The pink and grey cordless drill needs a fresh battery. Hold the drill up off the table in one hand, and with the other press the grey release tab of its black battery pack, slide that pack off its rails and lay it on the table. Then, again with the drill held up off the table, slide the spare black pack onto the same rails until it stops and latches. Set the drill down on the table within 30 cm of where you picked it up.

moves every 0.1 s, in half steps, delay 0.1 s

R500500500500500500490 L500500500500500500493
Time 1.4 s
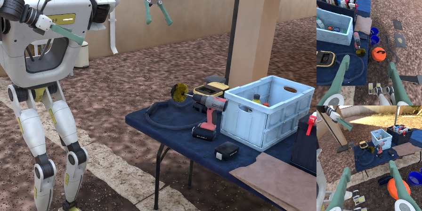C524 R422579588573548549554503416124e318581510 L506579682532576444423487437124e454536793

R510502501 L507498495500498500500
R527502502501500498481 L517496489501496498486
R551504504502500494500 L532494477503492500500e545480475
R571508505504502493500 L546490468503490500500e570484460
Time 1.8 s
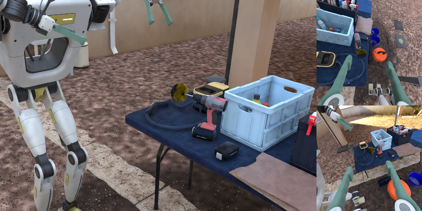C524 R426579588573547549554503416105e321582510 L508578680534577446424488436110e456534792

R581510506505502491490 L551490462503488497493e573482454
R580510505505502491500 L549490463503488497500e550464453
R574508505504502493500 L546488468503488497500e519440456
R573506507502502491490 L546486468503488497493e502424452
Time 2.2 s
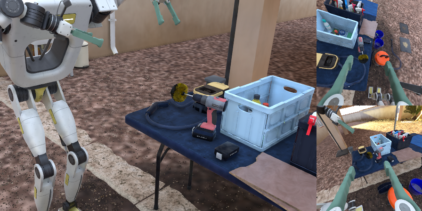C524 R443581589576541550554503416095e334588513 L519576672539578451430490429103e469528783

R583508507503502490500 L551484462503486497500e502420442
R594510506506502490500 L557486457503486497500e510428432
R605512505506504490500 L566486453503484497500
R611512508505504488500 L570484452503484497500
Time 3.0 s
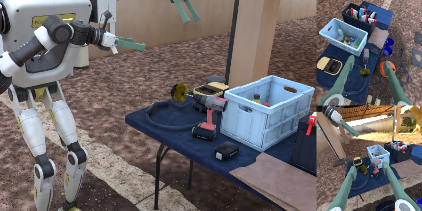C524 R486585593582526551553501415085e362601526 L545569653552579467448498414096e476499750

R580506505505504491500 L548490468501488496500e538504446
R551506504504502493500 L531492479501492496500e521502463
R524500502 L513494490500496497500
hold
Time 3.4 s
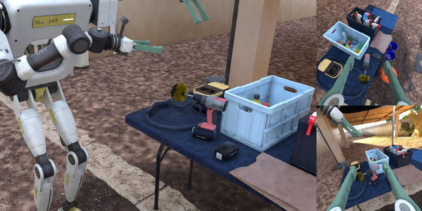C524 R501587594584520551552500415085e372604533 L555567647555579472455500411096e484499737

L499498502
R500500500500502500500
hold
hold
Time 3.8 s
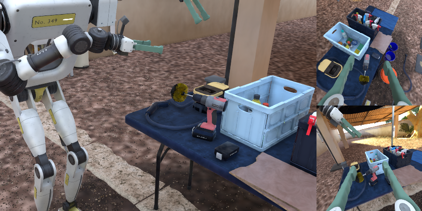C524 R501587594584519550551500414085e372604533 L555566647556578472455500411096e484499736

hold
R498506499 L498504499
R498514499e500508494 L501514498e500508494
R501524498e502518491 L503524500502500501500e500518494
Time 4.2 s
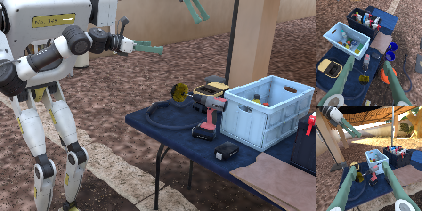C524 R501588594584519550551500414085e372605533 L555567647556578472455500411096e484499736

R501532498502500501500e504528493 L501530498e500528497
R500532500e504534493 L501532498e498532499
R499540502e504540493 L500540500e500538500
R499546502e502546494 L499546502e503542500
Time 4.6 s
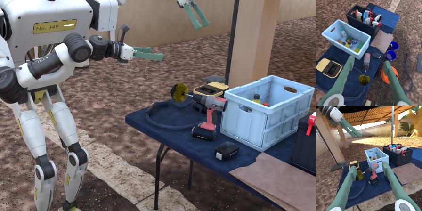C524 R501595594584520550551501414085e372611532 L555575647555579473455500411096e484504735

R500548500e502546494 L500550500e504542501
R503542500e502542494 L500544500e503540500
R500538500e504540495 L500538500e500538500
R499536502e504540495 L500536500e500538500
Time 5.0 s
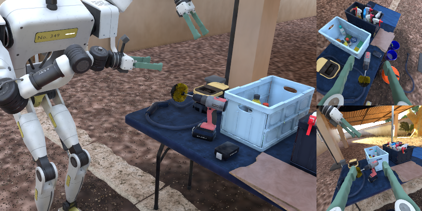C524 R502605594584519550551501414085e372621530 L555585646555579473455500411096e485513736

R500538500e504540495 L499540502e503540500
R500540500e504540495 L500540500e503540500
R500544500e501542496 L500542500e503540500
R501540498e503540497 L500540500e503538500
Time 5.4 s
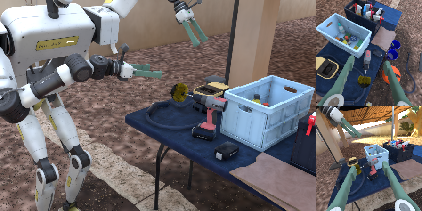C524 R501614594584519551551501414085e373629529 L555594647555579473455500411096e485522736

R500536500e504538495 L500538500e503536500
R499536502e504538495 L500536500e501536498
R500542500e501542496 L500540500e503538500
R501542498e503542497 L500542500e503540500
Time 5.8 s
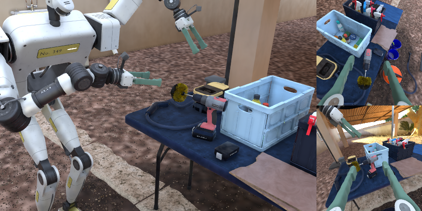C524 R501622594584519550551501414085e374638528 L555602647555579473455500411096e485530736

R500540500e504542495 L501540498e503540500
R500542500e504542495 L500540500e503540500
R500542500e502542494 L500540500e503540500
R500540500e505542494 L500540500e503540500
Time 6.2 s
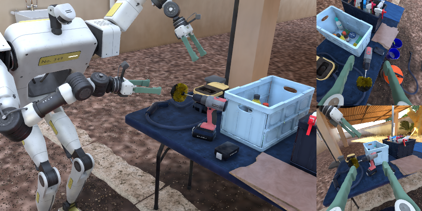C524 R502632594584519550551501414085e374648527 L555611647555579473455500411096e486539736

R500540500e505544494 L500542500e503542500
R500542500e505546494 L500544500e506544500
R501544498e505546494 L500544500e506544500
R501544498e505546494 L501542498e503542500
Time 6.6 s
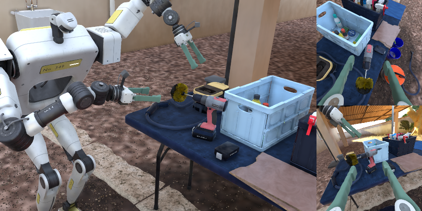C524 R502641594584519550551501414085e375657526 L555620646555579473455500411096e487548736

R500542500e505544494 L502542501e503542500
R500540500e505544494 L500540500e503542500
R500538500e506542492 L500538500e503542500
R500540500e506544492 L500538500e503544500
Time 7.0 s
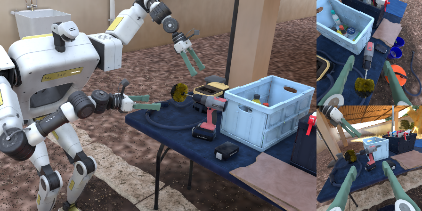C524 R502650594584519550551501414085e376667525 L555629646555579473455500411096e488557736

R500542500e506546492 L500542500e504546501
R500540500e508546491 L500542500e503546500
R500538500e508546491 L500542500e502546501
R500538500e511544491 L499538502e500546503
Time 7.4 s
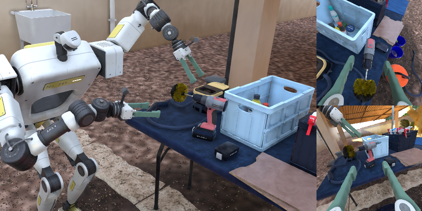C524 R502659594584519550551501414085e377677523 L555638646555579473455500411096e488567737

R499532502e512542489 L499532502e499544502
R499524502e513534490 L500524500e496538502
R499514502498500499500e509522492 L500514500e496526502
R499508502e504510495 L499506502e497512500
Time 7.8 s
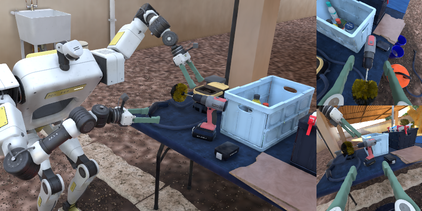C524 R502665594584519550551501414085e380686521 L555645647555579472455500411096e488577737

R499502502e500502500 Le499502502
Re499500502
L500504500500500500500
hold
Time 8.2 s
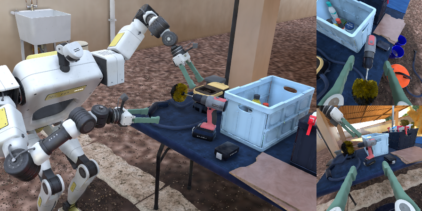C524 R501665595584519550551500414085e380687520 L555645647555579472455500411096e487578737

hold
L507512495
L515524492
L530542486
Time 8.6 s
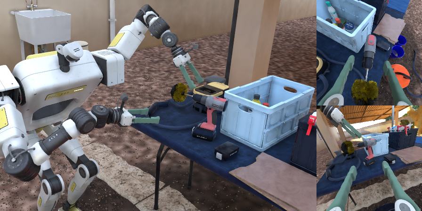C524 R501665594584519550551500414085e380687520 L556646646555579472455500411096e488578737

L538554483
L540556481
L534550482498500499500
L527540486
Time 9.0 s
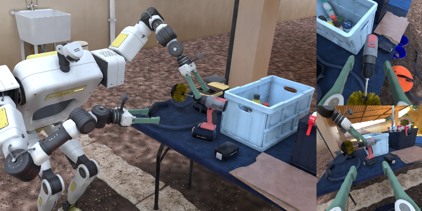C524 R501665594584519550551500414085e380687520 L563656643555579473455500411096e495581732

L520532488
L519526490
L518524491
L514518493
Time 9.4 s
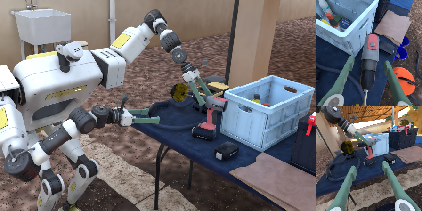C524 R501665594584519550551500414085e380687520 L568664640556578472455500411096e500584729

R500500500 L507512495
L503506497
hold
hold
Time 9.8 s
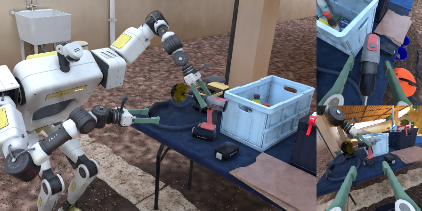C524 R501665594584519550551500414085e380687520 L570666639556578472455500411096e501585727

L500500500500500500460
L500500500500500500460
L500500500500500500460
L500500500500500500460
L500500500500500500460
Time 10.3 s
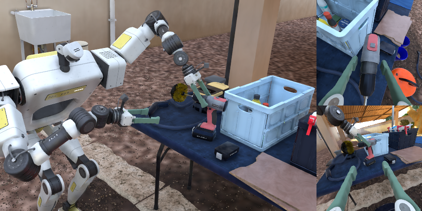C524 R501665594584519550551500414085e380687520 L570666639556578472455500411069e501585727

L500500500500500500460
L500500500500500500490
L502500501500500500490
L502500501500500500490
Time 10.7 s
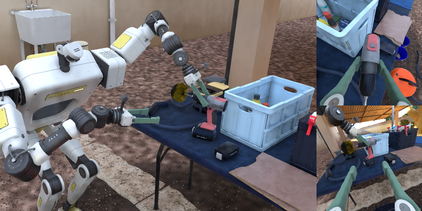C524 R501665594584519550551500414085e380687520 L570666639556578472455500411052e501585727

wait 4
L500490500
L499478502
L496458502498502499500
R499498502 L490436499498504499500
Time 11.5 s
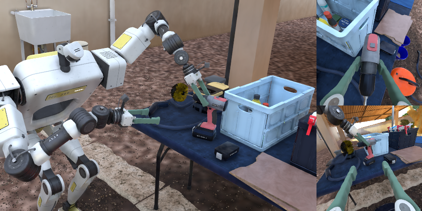C524 R502666594584519550551500414085e380687520 L570665640555579473455500411052e501585728

R500498503 L469420503498510499500
R506500505 L451426503500518497500
R511502509 L432440500498526499500
R514504512 L418454491498532499500
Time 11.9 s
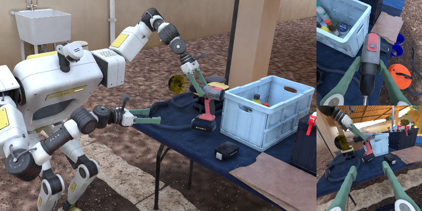C524 R503666595584519550551500414085e381687521 L563652640552579467446500416052e495582733

R515504510 L410466476498534499500
R515504510 L407478461498534499500
R516504509 L410490445498534499500
R514502509 L415498436498532499500
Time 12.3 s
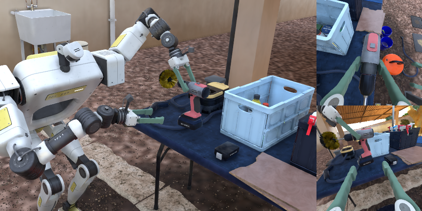C524 R507667597584519550551500414085e384687523 L544647634542579455427500432052e491583741

R511502509 L423508433498530499500
R510502506500500500500 L432510435498526499500
R507502504 L450508450498518499500
R502500504 L469502466498512499500
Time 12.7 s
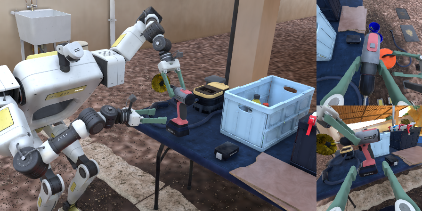C524 R510667599584519551551500414085e387687525 L529650620532579447414500448052e492581736

R500498503 L484496484
L493494496
R499498502
hold
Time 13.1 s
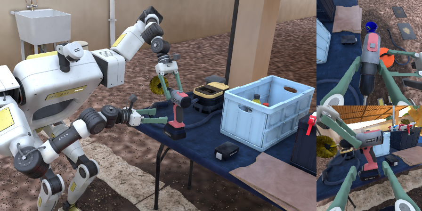C524 R510667599584519550551500414085e387687525 L527652617530579446413500451052e493580733

L497490500497500500500
hold
hold
hold
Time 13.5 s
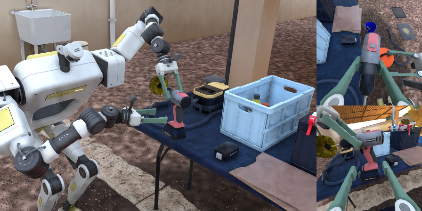C524 R510667599584519550551500414085e387687525 L527652617530579446413500451052e493580733

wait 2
R497498500 L497490503
hold
R497498500 L496490502
L496490502
hold
R499498502
R510500506498500499500
R524504512496498499500
